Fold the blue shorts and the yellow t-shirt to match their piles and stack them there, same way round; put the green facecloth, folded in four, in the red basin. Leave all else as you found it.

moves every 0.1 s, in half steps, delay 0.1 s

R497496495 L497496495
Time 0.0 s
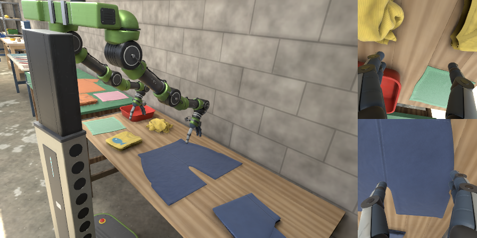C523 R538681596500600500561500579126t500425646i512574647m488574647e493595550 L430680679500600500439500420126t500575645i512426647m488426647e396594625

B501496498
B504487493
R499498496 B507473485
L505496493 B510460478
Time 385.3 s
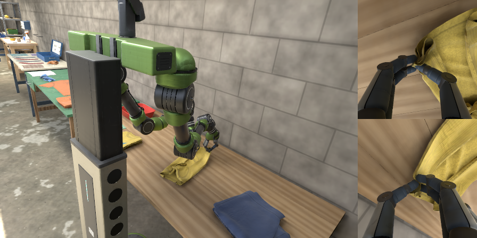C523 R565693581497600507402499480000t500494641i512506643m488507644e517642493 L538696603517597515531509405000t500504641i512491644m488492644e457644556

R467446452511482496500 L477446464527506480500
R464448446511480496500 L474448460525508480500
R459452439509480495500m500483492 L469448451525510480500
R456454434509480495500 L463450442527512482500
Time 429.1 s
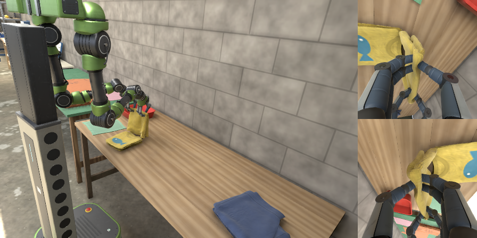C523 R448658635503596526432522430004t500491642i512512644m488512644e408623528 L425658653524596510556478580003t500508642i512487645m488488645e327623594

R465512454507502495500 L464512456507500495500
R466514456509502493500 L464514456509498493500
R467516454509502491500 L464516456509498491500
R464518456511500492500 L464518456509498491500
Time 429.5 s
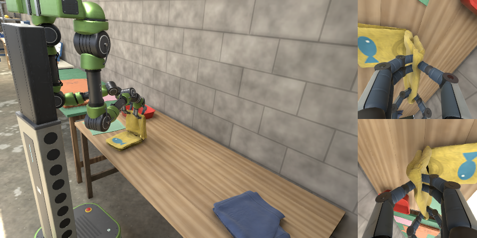C523 R443661628506595530433526431004t500491642i512512644m488511644e405623518 L420661646527595514555473579003t500508642i512487645m488488645e318623589

R465522454511500492500 L465522454512500490500
R465524454513500492500 L465522454512500490500
R466524456512502490500 L466524456514500490500
R468524459512502490500 L468524459511500492500
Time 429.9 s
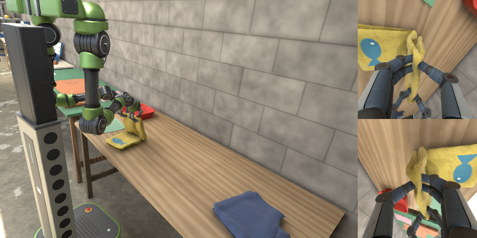C523 R439663622510593535434533433004t500491642i512512644m488511644e403623507 L415663640531593519553467578003t500508642i512487645m488488645e308622585

R471520463511502492500 L471522463511500492500
R474518470511500494500 L475518468509500491500
R480514475509500495500 L480514475507500493500
R485512481507500495500 L485510481505500495500
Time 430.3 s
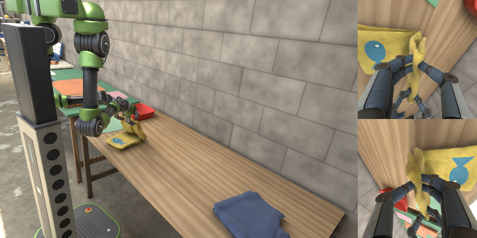C523 R434667616515590541435540436004t500491642i512512644m488511644e402621497 L411667634536590525551459576003t500508642i512487645m488489645e299620584

L492506489
hold
R498500498
hold
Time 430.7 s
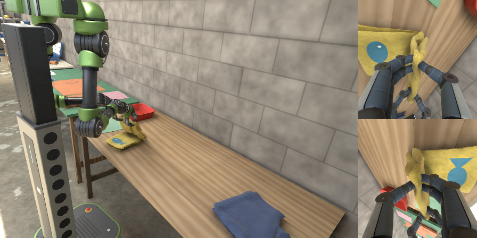C523 R432668615517589543436543437004t500491642i512512644m488511644e403620494 L409668632537589526550457575003t500508642i512487645m488489645e296620584

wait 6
R497502495 L499502496502498500500
R493504491502500498500 L495504491502498498500
R488510484503498496500 L488510484505498497500
R483514477505498495500 L483514479505500497500
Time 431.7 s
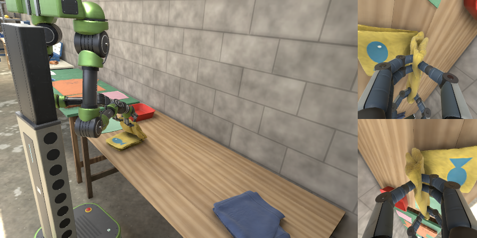C523 R432669614517589543436543437004t500491642i512512644m488511644e403620493 L409668632537589527550457575003t500508642i512487645m488489645e296620585

R478520472505498495500 L478520472507500495500
R474522470507498493500 L476524470509500493500
R475526468509498493500 L475526468509500493500
R475528468509498493500 L475528468509500493500
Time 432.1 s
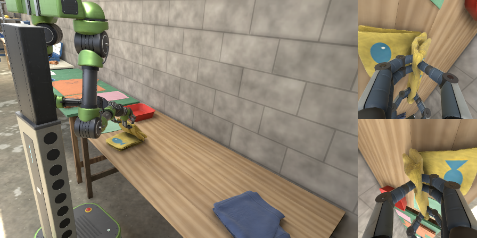C523 R430671611519587545437546437004t500491642i512512644m488511644e404619489 L407671629539587530548453574003t500508642i512487645m488489644e292618586

R475528468509498493500 L475528468509500493500
R475530468509498493500 L475530468509500493500
R474530470509498491500 L476530470509498491500
R476530470509498491500 L476532470509498491500
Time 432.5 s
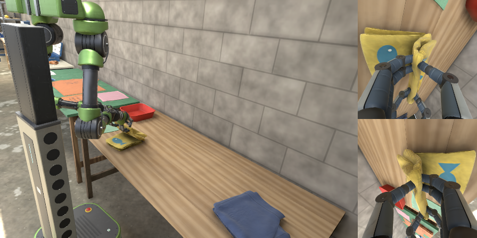C523 R426676606521584550440551439004t500491642i512512644m488511644e407617484 L403675624542584534547448572003t500508642i512487645m488489644e288617589

R476532470509498491500 L478532470509498491500
R478532470509498491500 L478534470509500493500
R478534470509498491500 L478534472509500493500
R478534470509500491500 L478534472509500493500
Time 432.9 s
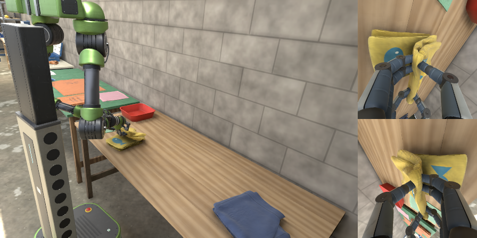C523 R422680602525581554443557441004t500490642i512512644m488511644e411616481 L400680619545580538544442569003t500508642i512488645m488489644e286616594

R478536472509500491500 L478536474509500491500
R478536474509500491500 L480538475509500491500
R480538475509500491500 L480538475509500491500
R479538477509500493500 L482538475509498493500
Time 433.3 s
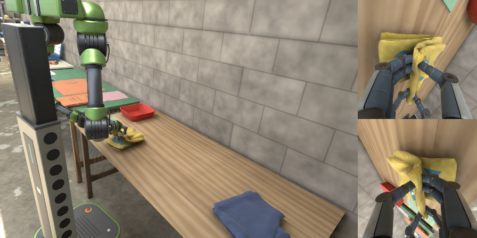C523 R419686597528577558446562444004t500490642i512512644m488511644e417615482 L396686616548577542541437566003t500508642i512488645m488489644e287616599

R483536477507500493500 L481536477509498493500
R485532479507500495500 L485534479507500495500
R488526484 L486528486505500497500
R492520489505500497500 L492520489505500497500
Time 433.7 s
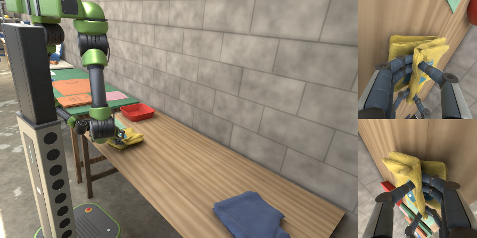C523 R417691594531573561448566446004t500490642i512512644m488511644e421616485 L394691612551573546538433564003t500508642i512488645m488489644e291617603

R495512493 L493512493
R497506495
hold
hold
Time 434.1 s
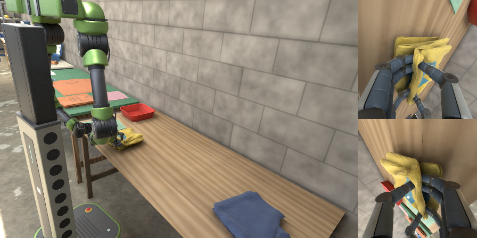C523 R416694593532571562449569448004t500490642i512512644m488511644e423616487 L393694611552571548537431562003t500508642i512488645m488489644e293618604

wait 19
R494502497 L496500497
R492504497 L493502495
R489504494 L491504495
R489504494 L489504494
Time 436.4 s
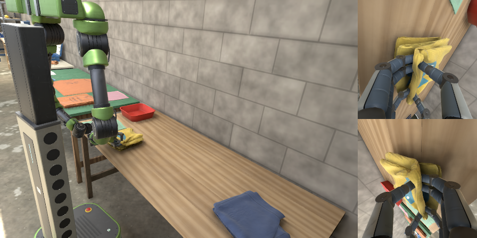C523 R415694592532571562449569448004t500490642i512512644m488511644e423616488 L392694611552571548537431562003t500508642i512488645m488489644e293618605

hold
hold
L496500497498500500500
hold
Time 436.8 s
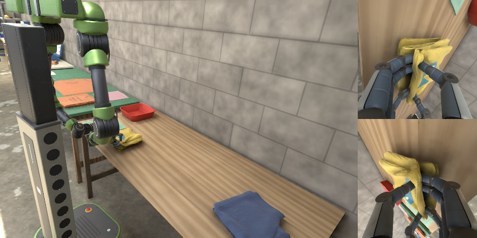C523 R414695592532571562449569448004t500490642i512512644m488511644e424617489 L391695610552571548537431562003t500508642i512488645m488489644e294618606

hold
hold
L500500500
hold
R500500500
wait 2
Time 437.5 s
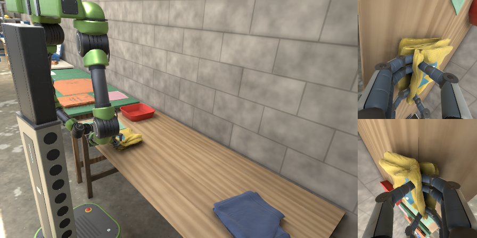C523 R414695592532571562449569448004t500490642i512512644m488511644e424617489 L391695610552571547537432563003t500508642i512488645m488489644e293618606

hold
Rt500519490i500487495m500484493 Lt500481490i500516493m500516493
Rt500508496i500495498m500493497 Lt500492496i500508497m500507497
R500498500t500493502i500505502m500505501 L500496500t500508502i500496501m500495501
Rt500488503i500509503m500509502 L498496498502502500500t500512503i500493502m500492502
R498496500t500483503i500514503m500515502 L498494498t500519503i500486502m500486502
R498494500t500489503i500508502m500509502 L498494498t500512502i500492501m500492501
Rt500491501i500512501m500509501 Lt500510501i500488501m500490501
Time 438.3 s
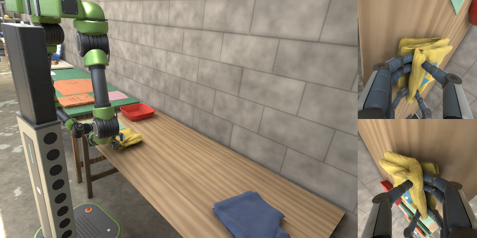C523 R414695592532571562449569448021t500480645i512518646m488519646e424617489 L391695610552571547538431562020t500519645i512482646m488481646e293618606

R498496498t500497500i500510501m500504500 L498496498t500503500m500496500
R498496498502502500500t500495500i500514501m500506500 L496496497t500505500i500487500m500494500
R497496495i500513501 L497496495i500488500
R495496493t500497500i500513501 L495496493i500489500
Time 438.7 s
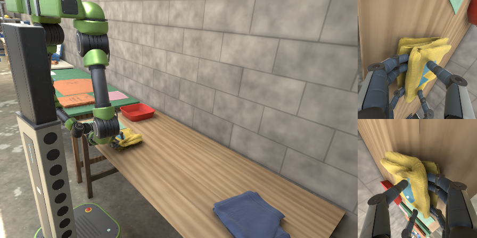C523 R414694592532571562449569448037t500472646i512525646m488527647e424616489 L391694609552571547538431562038t500528645i512474646m488473647e293617607

R492498489500500500500 L492498489
R487500482498500500500i500509501 L487498482498500500500i500495501
R481500477498500502500 L481498477i500503501
R476498472495500503500i500502500 L478496470496500501500i500506500
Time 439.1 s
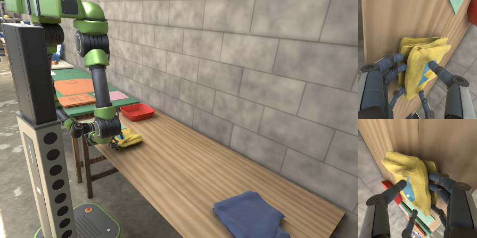C523 R413693591533571563449569449044t500469646i512532646m488530647e426616489 L390693608552571547538431562046t500531645i512464646m488470647e293617608

R475496468495500503500i500495500 L474496470495500503500i500506500
R477494468493498505500i500493500 L474494472493500505500
R481490469491498505500i500494500 L473490476493502507500
R484484471489498508500 L475484478491502509500
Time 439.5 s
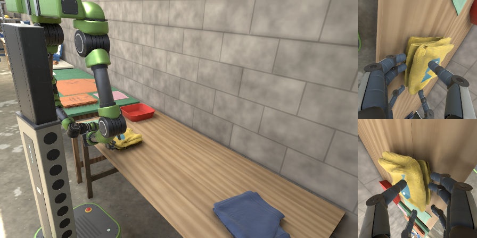C523 R409693586531573561448567447046t500469646i512534647m488530647e431615491 L386693604552573545539433563044t500531645i512469647m488470647e295617613

R486478475488500510500 L479478481488502510500
R490476476486500510500 L480476485486500510500
R491476480488500510500 L484476487486500510500
R494480485489498508500 L487478490489500508500
